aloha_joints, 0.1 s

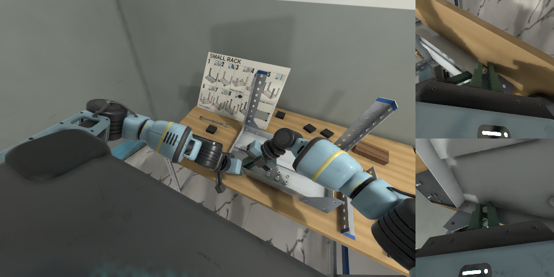R joints 84 7 -88 59 105 -64 -141, 494 67 25, -24 51 -83, 0 -85 -52, 12. L joints 83 40 -101 113 34 -46 99, 460 74 23, 43 -43 -79, 1 88 -47, 12. Torso joints 477. Base. Head 28 49. Camera 132 38 576, 58 31 -75, 47 -88 0
[1.454, 0.698, -1.754, 1.969, 0.599, -0.797, 1.732, 0.11, 1.473, 0.120, -1.542, 1.028, 1.826, -1.124, -2.464, 0.11, 0.477, 0.000, 0.000, 0.000, 0.494, 0.850]

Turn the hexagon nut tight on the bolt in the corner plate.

[1.567, 0.504, -1.834, 1.922, 0.697, -1.173, 1.694, 0.00, 1.469, 0.120, -1.542, 1.024, 1.828, -1.121, -2.466, 0.00, 0.478, 0.000, 0.000, 0.000, 0.493, 0.850]
